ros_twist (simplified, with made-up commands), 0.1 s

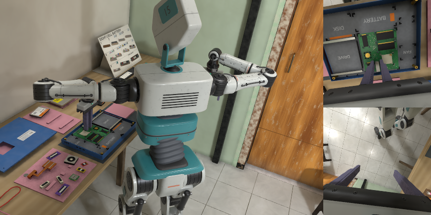R 304 -355 175, 0 0 -100, 54 84 0, 128. L 306 333 35, 0 0 -100, -72 69 0, 21. Base. Camera -1197 576 1094, 79 -34 -51, -33 -94 12

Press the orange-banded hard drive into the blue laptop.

right_twist: {linear: {x: 0.000, y: 0.000, z: 0.000}, angular: {x: 0.00, y: 0.00, z: 0.00}}
right_gripper: {position: 0.128}
left_twist: {linear: {x: -0.001, y: 0.000, z: 0.010}, angular: {x: 0.00, y: 0.00, z: 0.00}}
left_gripper: {position: 0.028}
cmd_vel: {linear: {x: 0.000, y: 0.000}, angular: {z: 0.00}}
